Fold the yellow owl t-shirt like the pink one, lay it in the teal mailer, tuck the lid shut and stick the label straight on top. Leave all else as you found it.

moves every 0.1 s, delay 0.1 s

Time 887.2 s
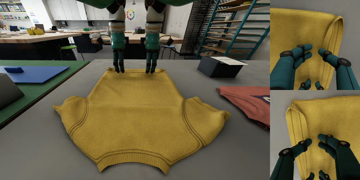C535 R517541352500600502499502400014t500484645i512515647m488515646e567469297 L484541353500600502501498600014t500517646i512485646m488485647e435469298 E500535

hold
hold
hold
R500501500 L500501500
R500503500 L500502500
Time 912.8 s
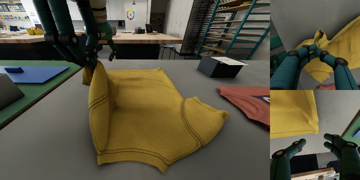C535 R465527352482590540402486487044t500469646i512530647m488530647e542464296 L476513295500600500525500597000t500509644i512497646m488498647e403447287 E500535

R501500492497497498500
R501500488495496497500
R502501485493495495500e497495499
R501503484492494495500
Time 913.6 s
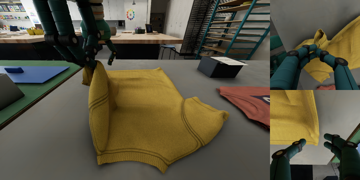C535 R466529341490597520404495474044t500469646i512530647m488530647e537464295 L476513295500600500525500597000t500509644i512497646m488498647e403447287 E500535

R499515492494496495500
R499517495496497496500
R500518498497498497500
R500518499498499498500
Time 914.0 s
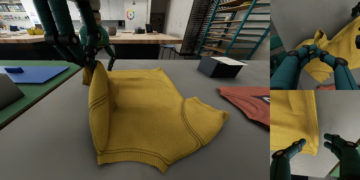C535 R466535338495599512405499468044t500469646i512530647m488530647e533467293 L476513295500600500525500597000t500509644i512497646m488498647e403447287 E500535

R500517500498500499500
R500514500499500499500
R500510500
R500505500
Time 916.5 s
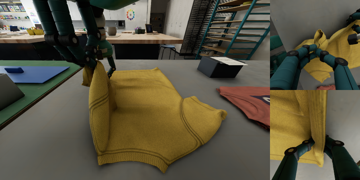C535 R468544338497600507406500467000t500492647i512507648m488509647e529473291 L476513295500600500525500597000t500509644i512497646m488498647e403447287 E500535

Rm500492499
Rt500509497i500492497m500493497
Rt500520490i500484492m500486492
Rt500529483i500476488m500479488
Rt500531480i500474485m500476486
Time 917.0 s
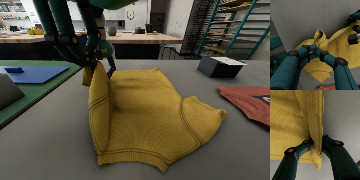C535 R468544338497600507406500467000t500492646i512505648m488507648e529473291 L476513295500600500525500597000t500509644i512497646m488498647e403447287 E500535

Ri500475486
hold
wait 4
R501499501499501501500 L503500500500498500500
R503497501499501504500 L505500499500497500500
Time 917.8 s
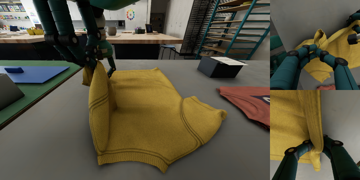C535 R468544338497600506406499467000t500493646i512504647m488506647e529473291 L476513295500600500525500597000t500509644i512497646m488498647e403447287 E500535

R504495501498502506500 L508501499500495500500
R505494501497502508500 L511501499500493500500
R505494501496502509500e521498507 L511502499500492500500
R506494501496503509500 L510502499500493500500
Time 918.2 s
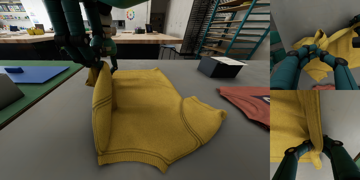C535 R470542339488599503405489470000t500493646i512504647m488506647e536473293 L480513295500600500517500599000t500509644i512497646m488498647e406447289 E500535

R505495501496503508500 L510502499500493500500
R505496501496503509500 L511503499500492500500
R505497501497503509500 L510503499500492500500
R506498501497502509500 L510503499500493500500
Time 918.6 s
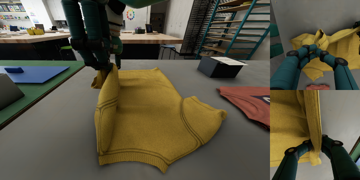C535 R472540339475597498406475475000t500493646i512504647m488506647e545473296 L485514295500600500505500600000t500509644i512497646m488498647e411448291 E500535

R506499501497502509500 L509504499500493500500
R506500500497502509500 L509504499500493499500
R505501500497502509500 L509504499500493499500
R505501501497502509500 L509504499500493500500
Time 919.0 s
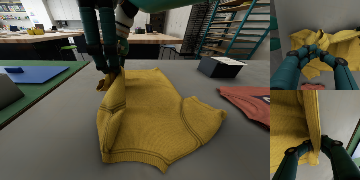C535 R474539339462592495410462479000t500493646i512504647m488506647e554477296 L489516294500600500494500600000t500509644i512497646m488498646e415449293 E500535

R506501501497502509500 L509505499500493500500
R506501500498502509500 L509506499500494500500
R506501500498502510500 L509507499500494500500
R506500500497502510500 L508507499500493500500
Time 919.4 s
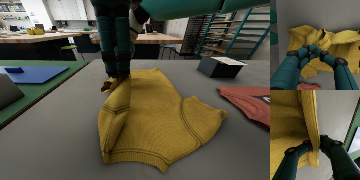C535 R476539339449586494416449483000t500494646i512504647m488506647e562481295 L493518294500600500485500599000t500508644i512497646m488498646e419450294 E500535

R506501500497501509500 L508507499500493500500
R505501500498502509500 L508507499500493500500e510501503
R505501500498502509500 L508508499500493500500e509501502
R506501501498502509500t500529482 L508508499500494500500
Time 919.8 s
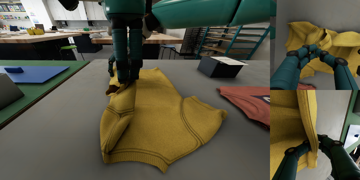C535 R478539339438578492423437488000t500494646i512504647m488506647e569486293 L496521293500600500474500597000t500508644i512497646m488499646e423451295 E500535

R505500501498501508500 L506506500500495500500
R504503499498501505500 L504506499500496500500
hold
R500500500500500501500 Li500520489
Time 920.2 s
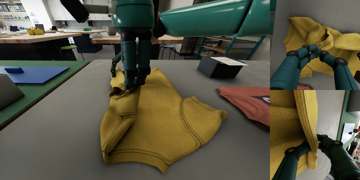C535 R480540339430571491429430491000t500494646i512504647m488506647e573491291 L499524293500600500467500594000t500508644i512497646m488499646e426453296 E500535

L500500500
hold
hold
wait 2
R501501500499501503500 L500502499500499500500
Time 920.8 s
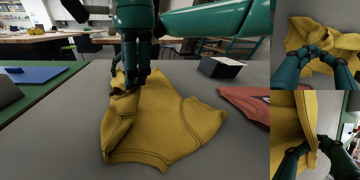C535 R480540340430571491430429491000t500494646i512504647m488506647e573492291 L499524293500600500467500595000t500508644i512497646m488499646e426453296 E500535

R502501501499501506500 L500504497500498500500
R503502502499501507500 L501505496
R503502502500502507500 L501504497500499500500
R503503501500502507500e508508496 L500505497500498500500
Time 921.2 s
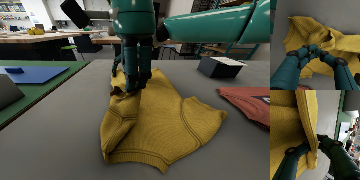C535 R480540340424565491436424493000t500494646i512504647m488506647e574495289 L499526292500600500466500594000t500508644i512497646m488499646e426454296 E500535

R503502501499501506500 L500504497
R502502501499501504500 L500502498500499500500
L500500500
hold
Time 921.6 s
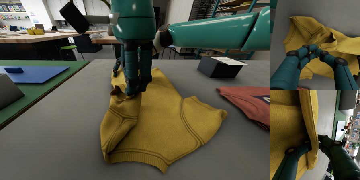C535 R481541340419559493442419495000t500494646i512504647m488506647e577498288 L499527291500600500464500593000t500508644i512497646m488499646e426455297 E500535

hold
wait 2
R501498500t500528482m500478488
R502496500t500518488i500486491m500487492
R505495501t500498497i500504498m500504498
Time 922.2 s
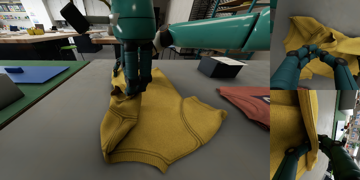C535 R482540340419559493442419495000t500494646i512504647m488506647e577497288 L499527291500600500464500593000t500508644i512497646m488499646e426455297 E500535

R507495501t500484500i500517500m500516500
R508496500t500481500i500520500m500518500
R509497500501501500500i500518501
R510498500t500493500i500508500m500507500
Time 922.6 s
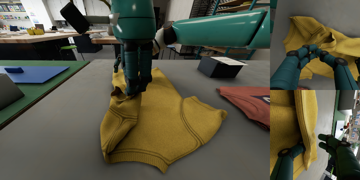C535 R485538341419559493441419494023t500479645i512519646m488519646e579497287 L499527291500600500464500593000t500508644i512497646m488499646e426455297 E500535

R510499500i500502500m500502500
R510500500500501500500t500501501
R509499500
R509498500501501500500
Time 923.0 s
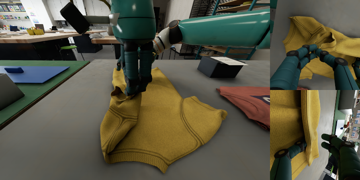C535 R489538341419559495441419495031t500475645i512524647m488523646e583497286 L499527291500600500464500593000t500508644i512497646m488499646e426455297 E500535

R509498500
R509498501501501499500
R509497502502502497500
R509497502503503495500
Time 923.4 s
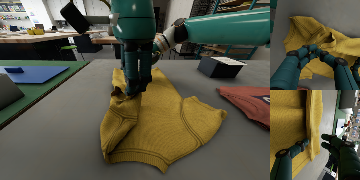C535 R493537341420560497440420494030t500476646i512524647m488523646e587496285 L499527291500600500464500593000t500508644i512497646m488499646e426455297 E500535

R508496502503503495500
R507495503503503495500
R507495504504503494500
R507495504504503494500
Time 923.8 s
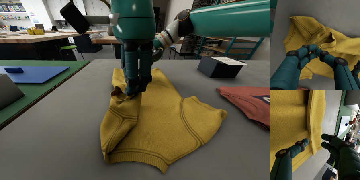C535 R497535343426567505433426493030t500476646i512524647m488523646e592491285 L499527291500600500464500593000t500508644i512497646m488499646e426455297 E500535

R507495504503503495500
R506494504503503495500
R506495505503503495500
R506494505503502495500e503486503
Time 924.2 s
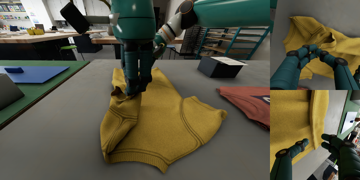C535 R500533345432572512427432493030t500476646i512524647m488523646e594486286 L499527291500600500464500593000t500508644i512497646m488499646e426455297 E500535

R505494505503502495500
R505494506503503495500
R505495505502503495500
R504494506502502495500
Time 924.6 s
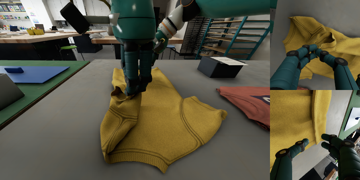C535 R502531347437576517422437493030t500476646i512524647m488523646e595482287 L499527291500600500464500593000t500508644i512497646m488499646e426455297 E500535

R503494506503502496500
R503495505502502497500
R502497503501502497500
R501499501501501498500
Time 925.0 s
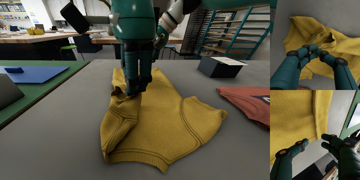C535 R504528349443579521418442494030t500476646i512524647m488523646e594478288 L499527291500600500464500593000t500508644i512497646m488499646e426455297 E500535

R500499500
hold
hold
R504498500500497499500 L501500500500500501500
R509496499500494498500 L502500500499500503500
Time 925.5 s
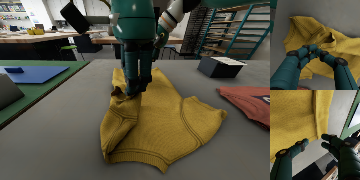C535 R504528349443579522418443494030t500476646i512524647m488523646e594478288 L499527291500600500464500593000t500508644i512497646m488499646e426455297 E500535

R515495498501492496500 L502500499498500504500
R518494498501489494500 L503501499498501505500
R519493497501488494500 L503501499498501506500
R519493496501488494500 L503501500498500506500
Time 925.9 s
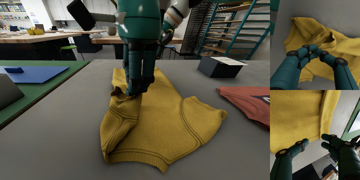C535 R510526349446582516416448483030t500476646i512524647m488523646e596476288 L500527291494600498464500593000t500508644i512497646m488499646e431455297 E500535

R520494496501488494500 L503501499498500506500
R520493495501488494500 L504500499498500506500
R521493495501488494500 L503500499498501506500
R521494494501488494500e506488498 L504501500498501506500
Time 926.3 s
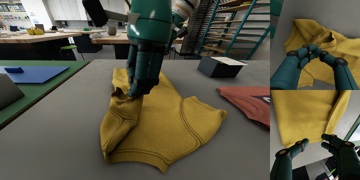C535 R518523346451587508417456467030t500476646i512524647m488523646e598473287 L501527290485599494465500594000t500508644i512497646m488499646e437454298 E500535

R521495494501488493500 L503502500498500506500
R521494494501488493500 L503501499498500506500
R520494493501488494500 L503501499498501506500
R521494492501489494500 L504501500498501506500
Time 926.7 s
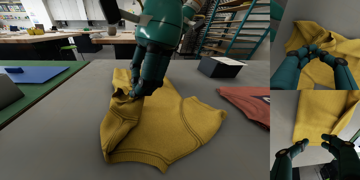C535 R528521344459591502420465451030t500476646i512524647m488523646e601468286 L502528290476597491465500594000t500508644i512497646m488499646e444455298 E500535

R522495492501488494500 L504502500498500506500
R522495492501488494500 L504502499498500506500
R521495492501488494500 L504502499498501506500
R521495491501488494500 L503502499498501506500
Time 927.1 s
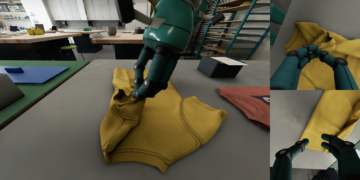C535 R538518340467594497428473437030t500476646i512524647m488523646e604466284 L504528290467594489466500594000t500508644i512497646m488498647e451456298 E500535

R522496491501488494500 L503502499498500506500
R523496490501488494500 L504502500498500506500
R523495490501487495500 L504503500498501506500
R523495489501487497500 L504503499498501506500
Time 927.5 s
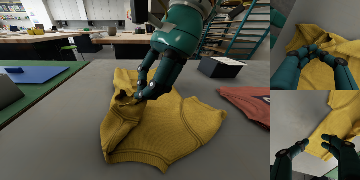C535 R547517336477597494438480424030t500476646i512524647m488523646e608463281 L505529289459590486467500594000t500508644i512497646m488498647e457457297 E500535

R523496488501487497500e513492490 L504503499498501506500e517500496
R524496488501487497500e513491489 L504504499498501506500e518498495
R524496487501487497500 L504504499498501506500e518499495
R524496486501487497500 L504505500498500506500e518500494
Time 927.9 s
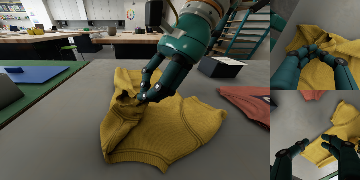C535 R559514330484598491456485412030t500476646i512524647m488523646e616459275 L507531289450585483468500595000t500508644i512497646m488498647e467458294 E500535

R525496485500487496500 L504505500498500506500e518501493
R526495485501487496500 L504505500498501506500e518500492
R525498484501487497500 L504507499498501506500t500476486e519504492
R525498484501487497500 L504507499498501506500e518505492
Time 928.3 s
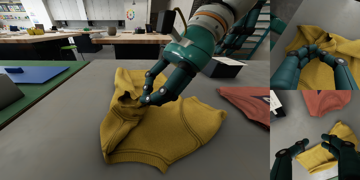C535 R569513324490599491471488405030t500476646i512524647m488523646e620457270 L508533289443580481469500595000t500508644i512497646m488498647e473458292 E500535

R525497484501487497500 L504506500499501506500e518505492
R525498483501487497500 L504506500499501506500e519507491
R525499483500487497500 L504506499498501506500e519509490
R526498482500487497500 L504507499498500507500e520510487
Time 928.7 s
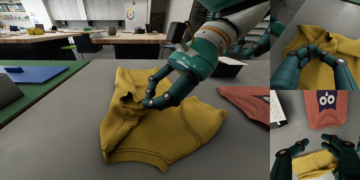C535 R580512317496600491490491401030t500476646i512524647m488523646e626454261 L510535289436574480470500595000t500508644i512497646m488498647e481461288 E500535

R526500481500487498500 L505510499498500508500e523513484
R525500481500488500500 L505509499498500508500e524515482
R520500484500490500500 L504507500498500506500e519516485
R514499489500493500500 L503505500498501504500e512513489
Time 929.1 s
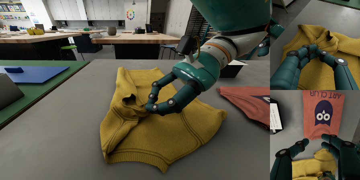C535 R591512309501600491509491401030t500476646i512524647m488523646e632451251 L511539288428565477470500595000t500508644i512497646m488498647e491466281 E500535

R507501494500496500500 L501504499499501503500
L500501500
hold
hold
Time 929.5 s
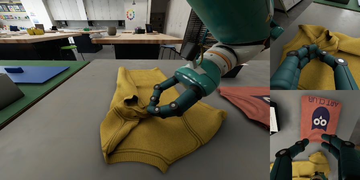C535 R595512306501600492516492402030t500476646i512524647m488523646e633449247 L512540288425561477471500596000t500508644i512497646m488498647e494470278 E500535

hold
L504499499t500477486i500520489
L507498498t500486491i500510493m500512492
L506499498t500504499i500492499m500492498
L502500499t500517502i500480501m500481500
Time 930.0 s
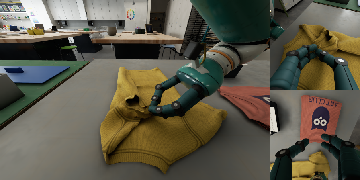C535 R595512306501600492516492402030t500476646i512524647m488523646e633449247 L513540288425561477471500596000t500508644i512496646m488498647e495471277 E500535

Lt500520503i500478501m500477500
Lm500481501
Lt500507500i500493500m500491500
Lt500501500
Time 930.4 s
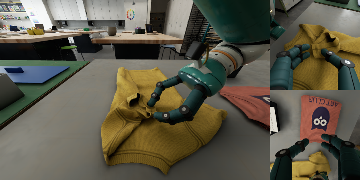C535 R595512306501600492516492402030t500476646i512524647m488523646e633449247 L514540288425561477471500596034t500526646i512475646m488476646e496471277 E500535

hold
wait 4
L502495501500500498500
L504488501501500497500
L504482502502500494500
